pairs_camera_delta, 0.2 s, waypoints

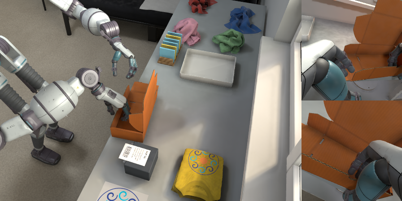R -156 64 1346, -1 66 75, 94 26 -21, 40, tips 21 28 153, 30 88 154, 6 88 154. L -151 -139 1473, -18 98 8, -97 -19 17, 52, tips 21 -22 153, 30 -94 154, 6 -94 154. Base. Camera 1830, 0 -66 -75

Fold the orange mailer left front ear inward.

R: position x=+0 y=+0 z=+0 grip=-7 thumb thumb_x=+0 thumb_y=+5 thumb_z=+0 index index_x=+0 index_y=-3 index_z=+0 middle middle_x=+0 middle_y=-5 middle_z=+0 | L: position x=-1 y=+4 z=+2 grip=-1 thumb thumb_x=+0 thumb_y=+0 thumb_z=+0 middle middle_x=+0 middle_y=+0 middle_z=+0 | base forward=+0 left=+0 turn_left=+0.0
